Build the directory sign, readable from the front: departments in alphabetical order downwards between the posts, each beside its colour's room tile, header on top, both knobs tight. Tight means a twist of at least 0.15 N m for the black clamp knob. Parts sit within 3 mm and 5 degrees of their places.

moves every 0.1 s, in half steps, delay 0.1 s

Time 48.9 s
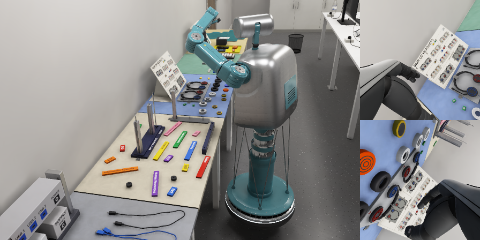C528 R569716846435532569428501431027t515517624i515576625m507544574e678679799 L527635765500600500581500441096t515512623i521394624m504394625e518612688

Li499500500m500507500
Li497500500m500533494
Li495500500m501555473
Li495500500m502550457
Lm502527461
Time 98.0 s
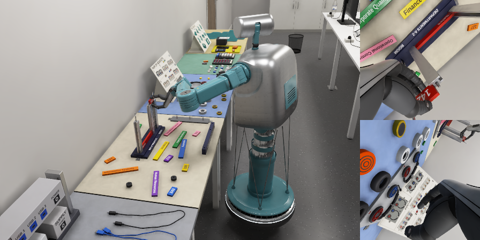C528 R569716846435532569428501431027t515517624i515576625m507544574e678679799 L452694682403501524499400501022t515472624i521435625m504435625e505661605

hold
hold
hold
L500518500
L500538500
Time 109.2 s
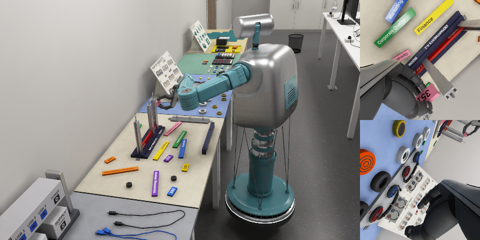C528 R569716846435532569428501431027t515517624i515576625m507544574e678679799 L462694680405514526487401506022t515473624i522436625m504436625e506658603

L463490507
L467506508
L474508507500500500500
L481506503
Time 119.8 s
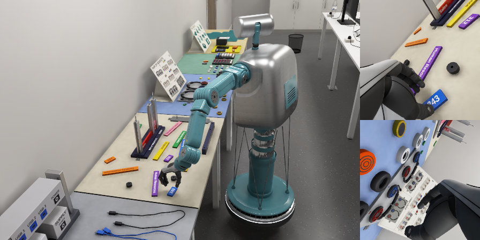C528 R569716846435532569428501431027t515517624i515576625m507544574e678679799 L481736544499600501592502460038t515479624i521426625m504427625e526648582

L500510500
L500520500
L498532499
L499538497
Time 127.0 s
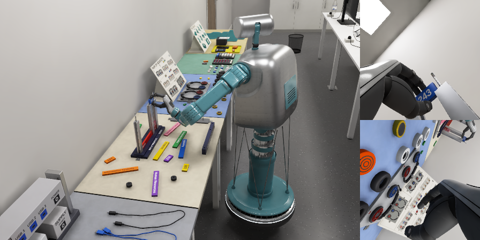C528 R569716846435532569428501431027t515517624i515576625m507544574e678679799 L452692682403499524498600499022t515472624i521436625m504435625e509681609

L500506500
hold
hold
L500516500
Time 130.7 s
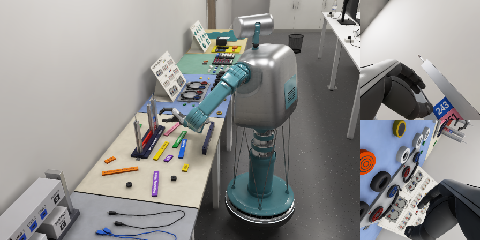C528 R569716846435532569428501431027t515517624i515576625m507544574e678679799 L466718679407529522528596491031t515476624i521431625m504430625e515686607

L517498556507518488500e489502517
L519496566508522486500
L523492572508524486500
L525488568510522487500
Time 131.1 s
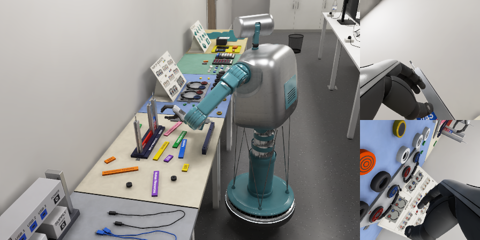C528 R569716846435532569428501431027t515517624i515576625m507544574e678679799 L469718690413535534534594492031t515476624i521431625m504430625e513687610

L523488556508520490500
L519490544506516491500
L510494523504510495500
hold
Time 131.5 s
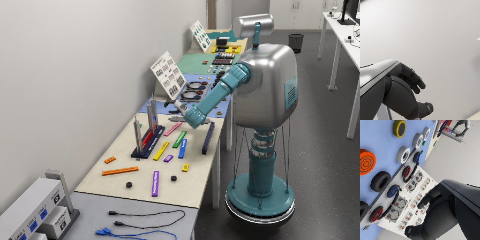C528 R569716846435532569428501431027t515517624i515576625m507544574e678679799 L474716703422540548541591491031t515476624i521431625m504430625e512688613

L500500500
hold
B500501500
B497504497
B492511493
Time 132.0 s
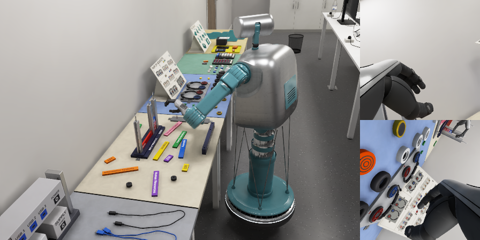C528 R569716846435532569428501431027t515517624i515576625m507544574e678679799 L474716704423540550541591491031t515476624i521431625m504430625e512688613

B487519488
B482526483
B478533479
B474540475
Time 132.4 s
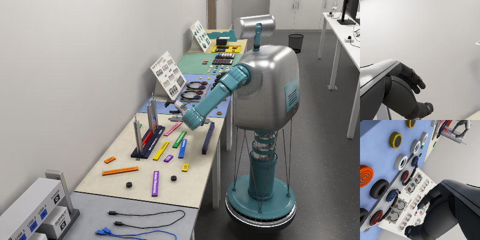C528 R575716839437532571426501433027t515517624i515576625m507544574e682679788 L475716700425540553541591490031t515476624i521431625m504430625e509688608

B471545471
B468549468
B465553466
B464556465
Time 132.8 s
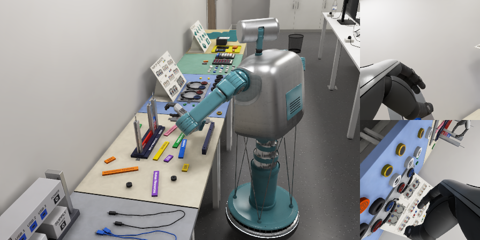C528 R587716819443532576420501440027t515517624i515576625m507544574e689679759 L475716689430540559540591486031t515476624i521431625m504430625e501688594

B463557464
B463557463
B464556464
B466554466
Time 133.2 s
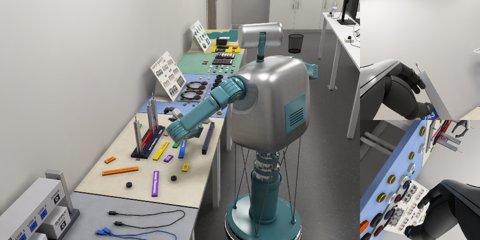C528 R600716792452532582414501449027t515517624i515576625m507544574e695679720 L475716675437540566538591482031t515476624i521431625m504430625e490688578

B467550468
B470546470
B473542473
B476536476
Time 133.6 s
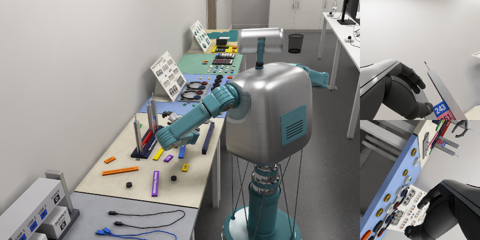C528 R609716766461532586409501458027t515517624i515576625m507544574e697679686 L473716663444539573536591479031t515476624i521431625m504430625e478688565

B480529481
B485522486
B490514491
B496507495
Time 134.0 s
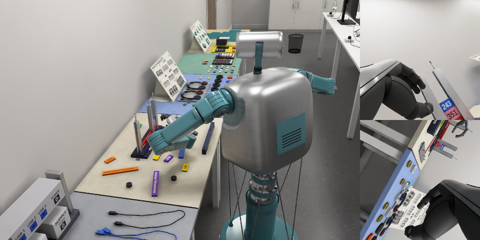C528 R613716750466532589407501464027t515517624i515576625m507544574e696679665 L471716655448539576535591476031t515476624i521431625m504430625e470688557

hold
hold
hold
hold
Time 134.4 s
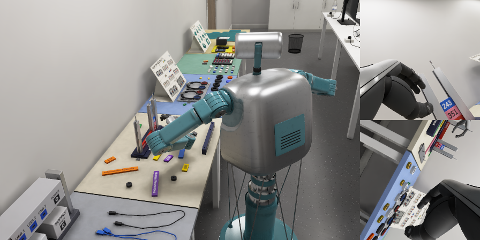C528 R614716748467532589406501465027t515517624i515576625m507544574e696679662 L471716655449540576534591476031t515476624i521431625m504430625e469688557

hold
L500500500
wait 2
L498474499t500504500i500496500m500496500
L496444499502502501500
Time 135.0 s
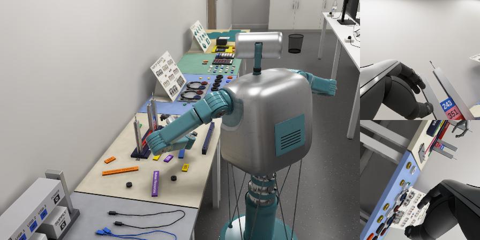C528 R614716748467532589406501465027t515517624i515576625m507544574e696679662 L471716655449540576534591476031t515476624i521431625m504430625e469688556

L491416496503506503500
L484402492504508506500
L474396485505512509500
L464398482505518510500
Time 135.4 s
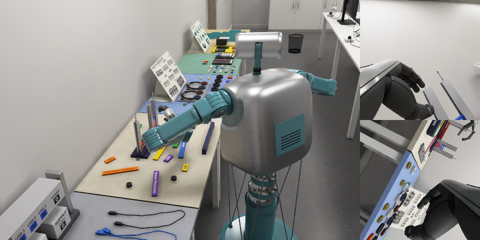C528 R614716748467532589406501465027t515517624i515576625m507544574e695679662 L469700654451537579532592476039t515480624i521427625m504426625e465680551

L454404475505522515500
L445412470502524516500
L434422465496526520500
L427432462490524524500
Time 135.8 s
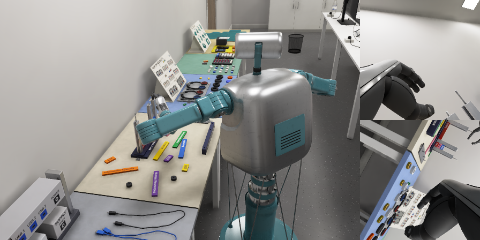C528 R614716748467532589406501465027t515517624i515576625m507544574e695679662 L460679649460531586519595475039t515480624i521427625m504426625e463661537

L419446460482520523500
L417458459475514520500
L421474460469504514500
L426488464465496508500e523468470
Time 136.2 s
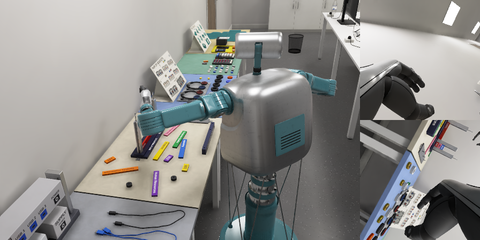C528 R614716748467532589406501465027t515517624i515576625m507544574e695679662 L443667641467536588498592462039t515480624i521427625m504426625e468644525

L433498467464492503500e517480479
L436504471464488499500
L442510473466486493500
L446516474468484489500
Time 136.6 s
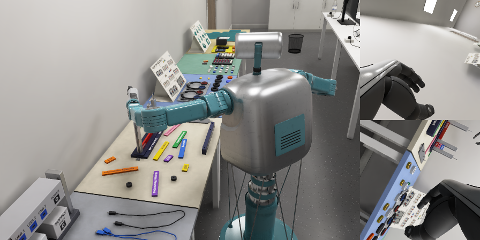C528 R614716748467532589406501465027t515517624i515576625m507544574e696679662 L429667633462556574498579439039t515480624i521427625m504426625e472639520

L451522478470482488500
L452526479471480486500
L453530482472480483500
L455534482473480481500
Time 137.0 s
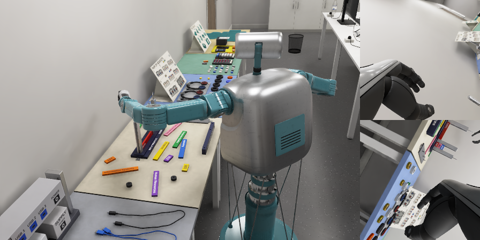C528 R614716748467532589406501465027t515517624i515576625m507544574e695679662 L418672627460574554514563423039t515480624i521427625m504426625e472637521

L457538483476478480500
L457542483478478479500
L459548484478478479500
L461554485479480477500
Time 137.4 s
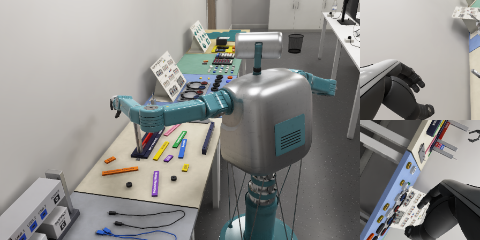C528 R614716748467532589406501465027t515517624i515576625m507544574e695679662 L409680623466588533534545417039t515480624i521427625m504426625e469641525

L460562486480478475500
L460570486482478476500
L463584485484480476500
L465594486484480476500
